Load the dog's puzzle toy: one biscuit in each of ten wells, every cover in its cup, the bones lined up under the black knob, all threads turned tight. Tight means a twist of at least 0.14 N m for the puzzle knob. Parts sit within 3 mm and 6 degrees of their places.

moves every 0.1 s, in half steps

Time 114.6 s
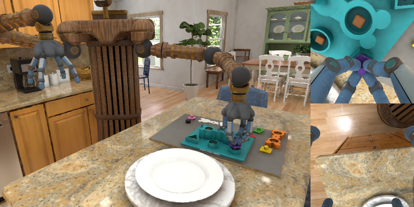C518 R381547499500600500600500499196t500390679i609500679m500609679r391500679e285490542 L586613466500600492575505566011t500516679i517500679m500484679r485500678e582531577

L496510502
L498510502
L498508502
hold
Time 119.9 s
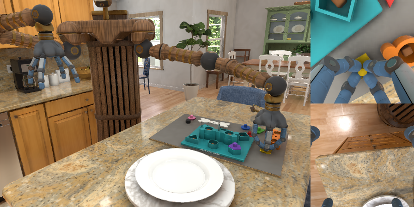C518 R381547498500600500600500499196t500390679i609500679m500609679r391500679e285491542 L624624471500600500544500590012t500516678i516500676m500484678r483500676e576536565

L488458512500494500500
L481452529500480500500e513476526
L471458545500468500500
L468464549500464500500
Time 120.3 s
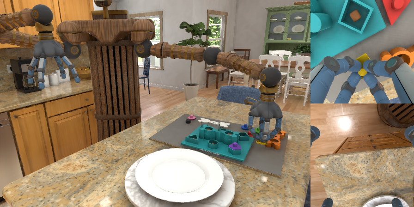C518 R381547499500600500600500499196t500390679i609500679m500609679r391500679e285490542 L620615478501600500528500596012t500516678i516500676m500484678r483500676e582531575

L466472549500462502500
L466476547500462502500
L466478547500464502500e513492538
L466480547500464502500e511490536
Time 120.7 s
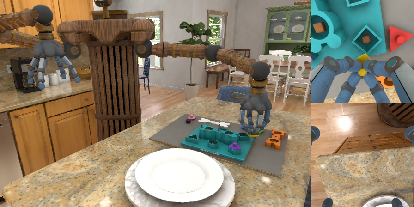C518 R381547498500600500600500499196t500390679i609500679m500609679r391500679e285491542 L613610488501600500500500600012t500516678i516500676m500484678r483500676e587528589

L468484547500462502500
L468494547500466502500
L471504543500472502500
L481516529500484502500
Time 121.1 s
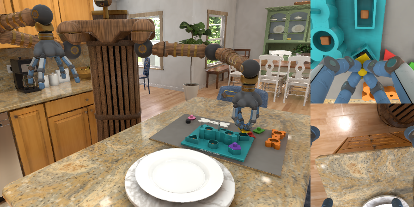C518 R381547499500600500600500499196t500390679i609500679m500609679r391500679e285490542 L607610497501600499477501597012t500516678i516500676m500484678r483500676e589527601

L492524512
L496516502
L496504500502500500500
hold
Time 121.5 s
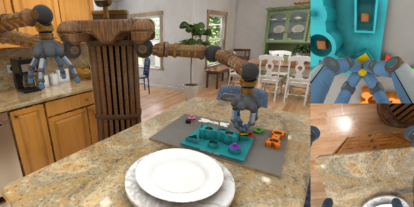C518 R381547498500600500600500499196t500390679i609500679m500609679r391500679e285490542 L606613497500600500476500597012t500516678i516500676m500484678r483500676e589529601

hold
hold
hold
L500498502
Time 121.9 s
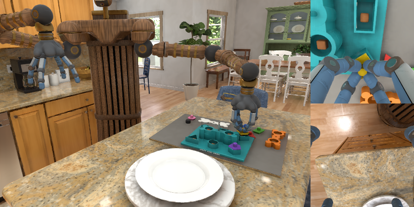C518 R381547499500600500600500499196t500390679i609500679m500609679r391500679e285490542 L607613497500600500476500597012t500516678i516500676m500484678r483500676e589529601

hold
hold
hold
L498500504498502500500
L500506504
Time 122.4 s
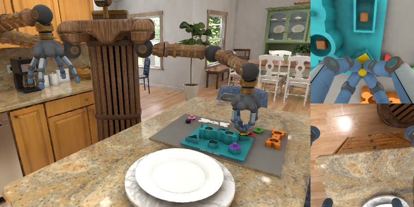C518 R381547498500600500600500499196t500390679i609500679m500609679r391500679e285490542 L607613497500600500477500597012t500516678i516500676m500484678r483500676e589530601

L500510502500502500500t500491495i492501496r509501495e495508482
L498510500e495504478
L496508500
L496506502
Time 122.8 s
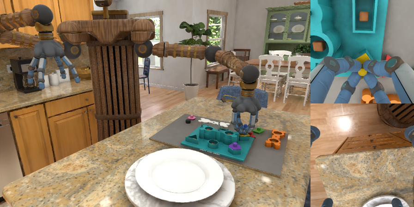C518 R381547498500600500600500499196t500390679i609500679m500609679r391500679e285490542 L607616497500600500478500598012t500516678i516500677m500484678r483500676e589530601

L498504504
L498500504
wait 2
Lt500495498i496501498m500507497r505500498
Lt500501500i499500500m500501500r501500500
Li501500500m500499500r499500500
Lt500502500i502500500m500498500r498500500
hold
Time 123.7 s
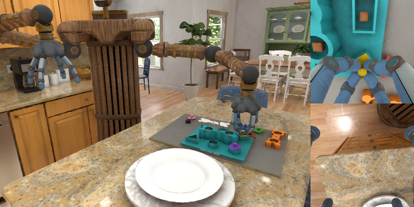C518 R381547498500600500600500499196t500390679i609500679m500609679r391500679e285490542 L607616497500600500478500597015t500518678i518500677m500483678r481500677e589530601

Lt500501500
L498490504t500504500i503500500m500496500r497500500
L498470504i502500500r499500500
L505454516500504500500t500504500m500495500
L515446540500510500500i502500501r499500501
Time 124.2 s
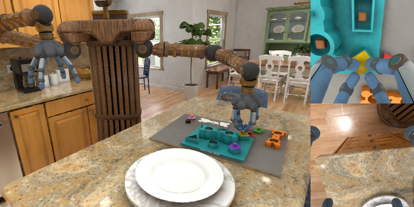C518 R381547498500600500600500499196t500390679i609500679m500609679r391500679e285490542 L608611498500600500479500598023t500522678i520500677m500479678r480500677e590528602

L528456565500516500500i503500502r498500502e505480544
L539476581500520500500t500501501r497500502e506484554
L543494587500522500500i503500501r498500501
L541506589500522500500
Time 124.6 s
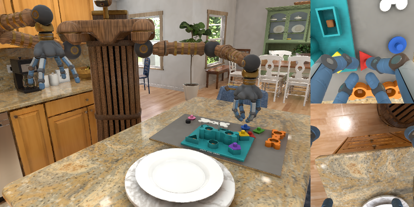C518 R381547499500600500600500499196t500390679i609500679m500609679r391500679e285491542 L616606514500600500493500600027t500523679i522500679m500477678r477500679e591524617

L541506585500522500500r499500500
L537514583500520500500e498508548
L530518569500516500500
L522520549502510500500
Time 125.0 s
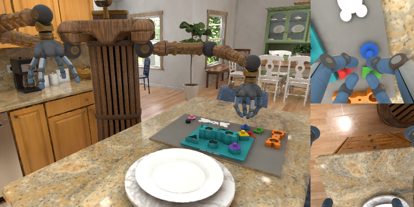C518 R381547499500600500600500499196t500390679i609500679m500609679r391500679e285491542 L624609531500600499508501600027t500524679i524500679m500477678r477500679e591525632

L511516528
L502506512
L498500504500500500500
hold
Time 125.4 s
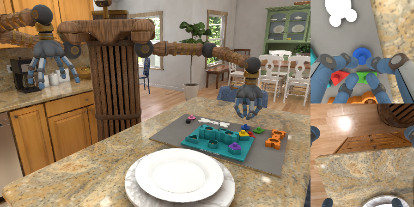C518 R381547498500600500600500499196t500390679i609500679m500609679r391500679e285491542 L626611534500600500510500599027t500524679i524500679m500477678r476500679e590527634

hold
L498526500500510500500
L498552498500518500500t500498500i498500500m500502501r502500500
L498556498500514500500t500497498i496500498m500503498r504500498e499532476
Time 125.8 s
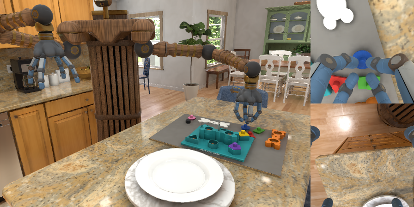C518 R381547499500600500600500499196t500390679i609500679m500609679r391500679e285491542 L626617534499600500517500599027t500523679i524500679m500477679r477500679e590530633

L498540502t500499500i498500500m500501500r502500500e499518482
L498522504e499516484
L496512504t500499501i500500501m500500501r501500501
L496506502t500495500i496500500m500504500r504500500
